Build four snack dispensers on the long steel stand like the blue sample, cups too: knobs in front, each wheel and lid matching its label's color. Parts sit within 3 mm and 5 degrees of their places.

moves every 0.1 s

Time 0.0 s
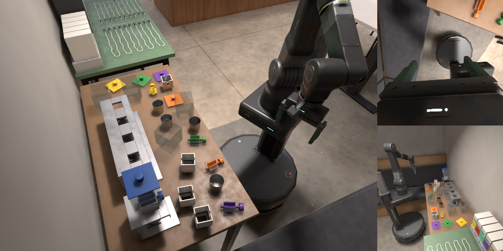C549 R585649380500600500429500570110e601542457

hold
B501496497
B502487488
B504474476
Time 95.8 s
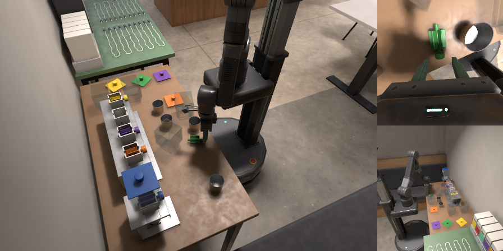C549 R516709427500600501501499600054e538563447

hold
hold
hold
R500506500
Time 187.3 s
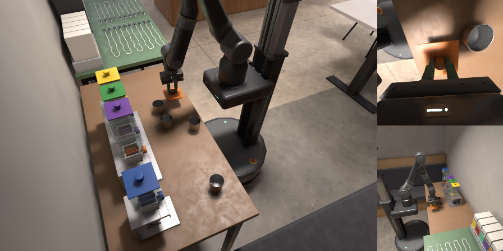C549 R476704494498600498405498468024e501559488

R495453478
R493455473500499499500
R492457470
R491458467
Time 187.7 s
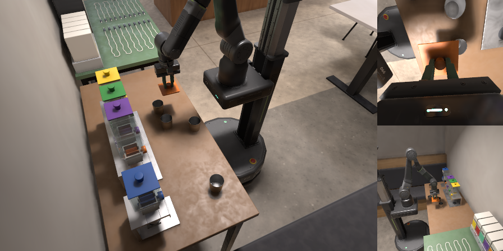C549 R473685482499600499405499468024e521549492

R491460466499499500500
R491462464
R490463463
R489464462500499500500
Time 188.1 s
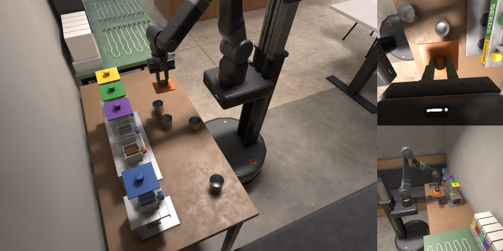C549 R468668466499600498406498467024e531546493

R490466462
R490467460
R489467459
R489469459500499499500
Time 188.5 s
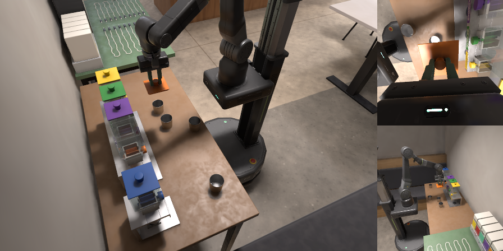C549 R464653449499600499406499466024e532546490

R489470459
R488471458
R488472457
R488473456
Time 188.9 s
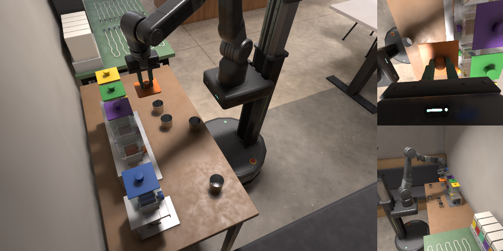C549 R458641430500600499406499465024e529549483

R488474455499499500500
R488476455
R488479454500499500500
R488482453
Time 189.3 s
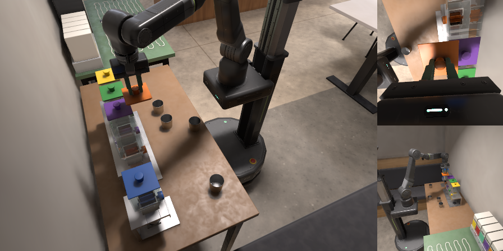C549 R452631409500600499407500464024e523554471

R487485452
R487492451499499501500
R487501453
R490514462
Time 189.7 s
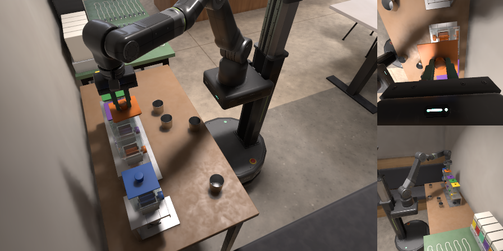C549 R447630388499600499407499463024e515566455

R493524473
R497524487
R499519496
R500509501
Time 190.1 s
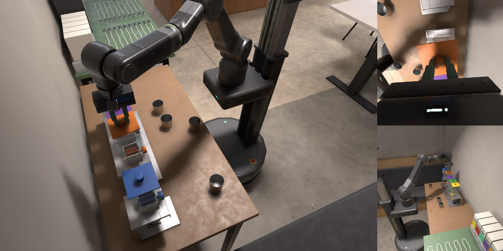C549 R445639383499600499407499463024e511572448

R501502501500500500500
R501499502
hold
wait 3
R501499503
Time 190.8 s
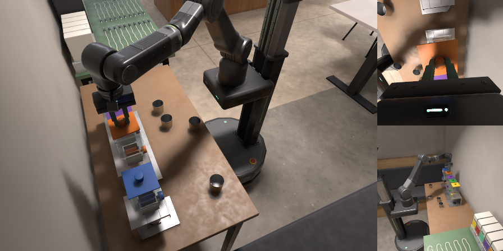C549 R445640383499600499407499463024e511572448

hold
hold
hold
R499501500500501500500
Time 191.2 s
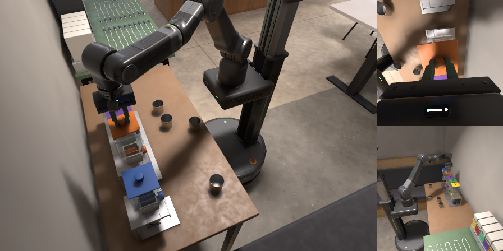C549 R445640383499600499407499463024e511572449

R499504500500502500500
R499506501
R500505501
R500506501
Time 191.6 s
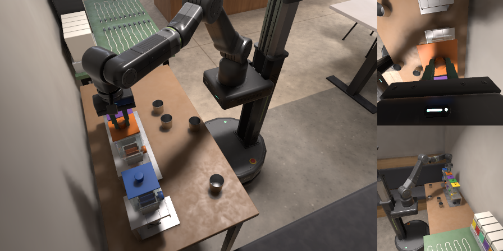C549 R444642383499600499406499465024e511573448

R501506501
R501506502
R501505502
hold
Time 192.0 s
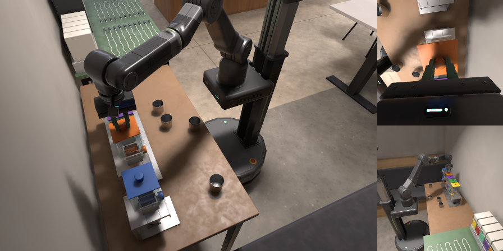C549 R445645383499600499406498465024e511573448

hold
hold
R500499501500500500500
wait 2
R501499502
R501499502500500500520
hold
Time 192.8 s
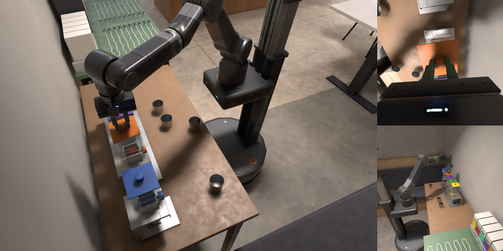C549 R444645383498600499406498465024e511573448

hold
hold
hold
hold
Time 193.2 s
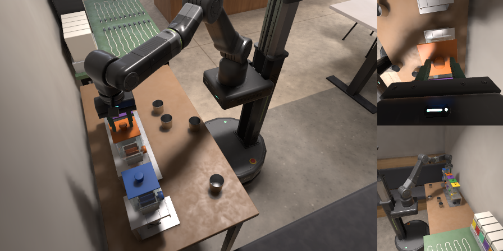C549 R444645383499600499406498465044e511573448

R501496501
R501489501500500499500
R502479502501498499500
R505470505503494501500
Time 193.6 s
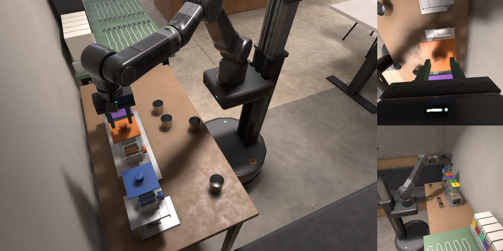C549 R445639383499600500407499462044e511573448

R509468507505489503500
R511475509507486505500
R512484510508484506500
R513489510508483507500
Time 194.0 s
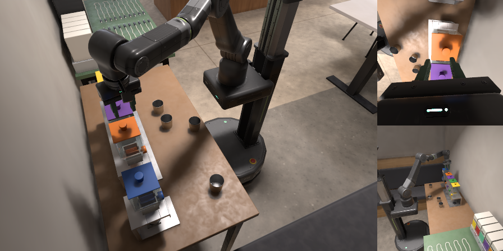C549 R449629386490599509418498443044e516569449

R514491511507484507500
R515493511506484507500
R515495511506484508500
R516497510506483508500
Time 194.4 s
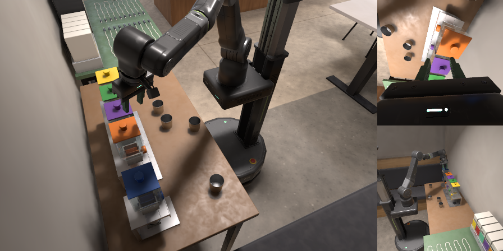C549 R456627390476596515435496424044e524563454

R514501509505483508500
R511507507504484509500
R507513505503484509500
R504516503502483509500
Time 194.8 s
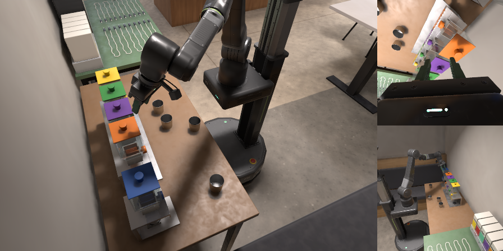C549 R460631392461591512457493410044e532557459

R502516502502483510500
R501516502501484510500
R501517501501484509500
R501517500500483509500
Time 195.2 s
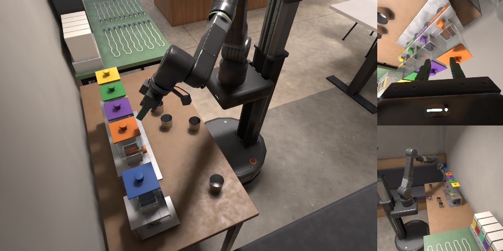C549 R460639392446584503482491402044e535555463

R500517499499483510500
R499516500498484510500
R500516500498484510500
R500516499497483509500
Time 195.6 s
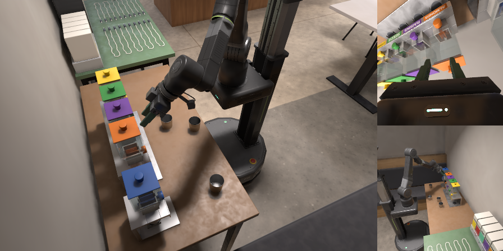C549 R460646391435575486508488401044e536553465

R500517498497483509500
R500517498496484509500
R501521498496485507500
R501531500497488505500
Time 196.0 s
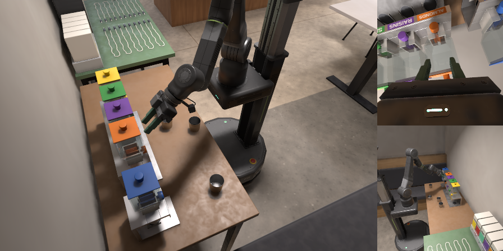C549 R460655390433566467532486406044e532553467

R501541501498492504500
R500547501498496502500
R500546501
R500536501
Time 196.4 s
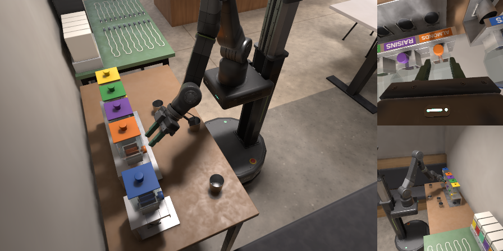C549 R461675390433564463537486408044e521561459

R500523501
R500510501
R500502501
R500499501
hold
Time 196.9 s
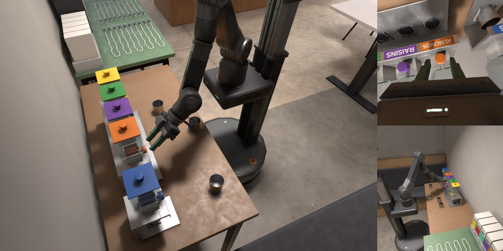C549 R460680390433564462537485408044e517564456

hold
hold
R495504498
R489509495500499500500
R486511493
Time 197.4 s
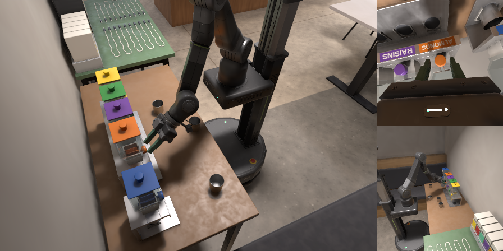C549 R457682388433564462538485409044e515566454

R488509494499499499500
R493504497
hold
hold
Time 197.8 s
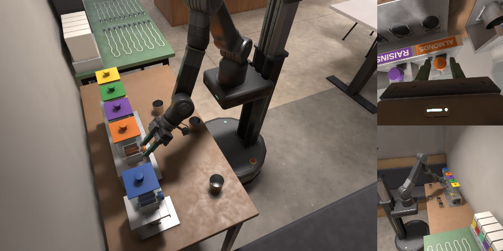C549 R454684387434564461538484409044e512569453

R501499501500500501473
hold
hold
R501499502
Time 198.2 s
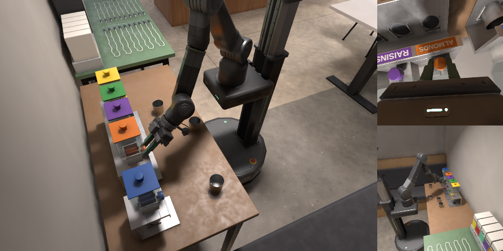C549 R454685387433564461538485409029e512569453

hold
hold
hold
R500499501503500501500
R500499501506500502500
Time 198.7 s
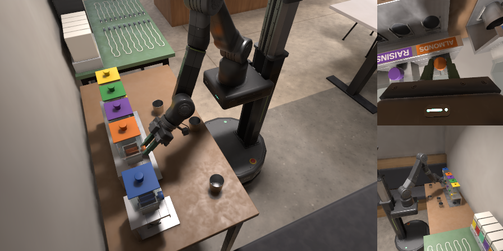C549 R454685387433564462539487409028e512569452

R501500501507500503500
R501500502507500503500
R501500502505499502500
R500500502502498501500
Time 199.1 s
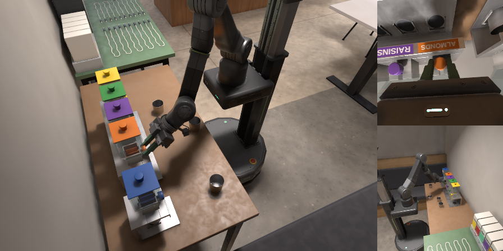C549 R454685387431564468540497408028e514570450

hold
hold
hold
R501500501500500500516
hold
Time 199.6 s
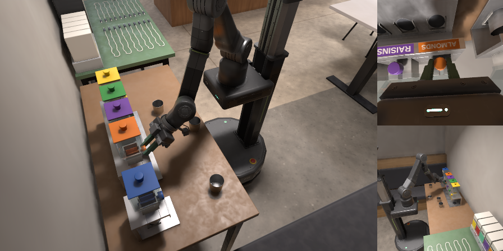C549 R454685387430564467541497409028e514570450

hold
hold
hold
hold
R503496503
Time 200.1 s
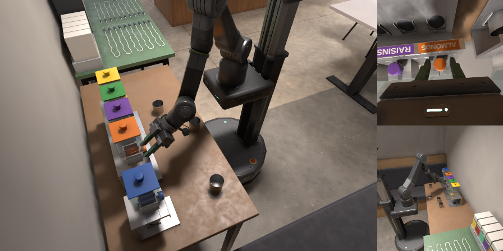C549 R454685387431564467541497409044e514570450

R509492507500501500500
R514482510
R516469510500501500500
R517465507500502501540
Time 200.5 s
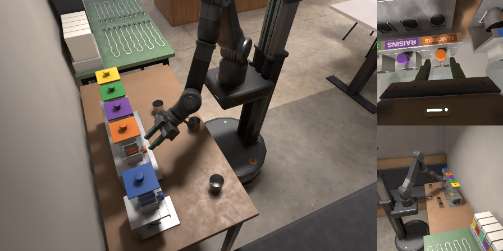C549 R460675390430564468539497408044e520564454

R518470501499504503500
R523483494499506504500
R533497489499508505500
R540509486499509506500
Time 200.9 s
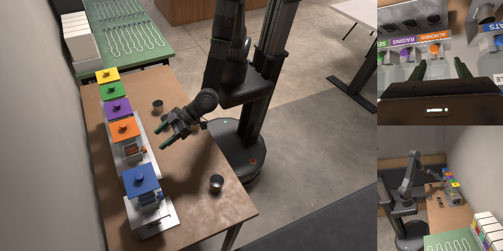C549 R470670388425560473532498405065e531561453

R543515486498510507500
R543519486498510507500
R543521486499510507500
R542522487499511507500
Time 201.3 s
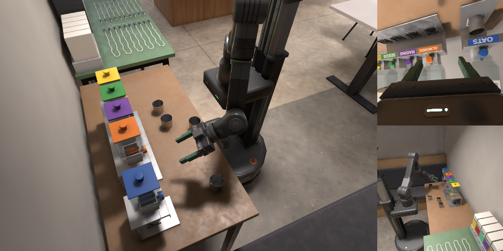C549 R491679380415550486516499401084e545570437

R542523488500511507500
R541524488500510506500
R541525487500510506500
R540526487500510507500
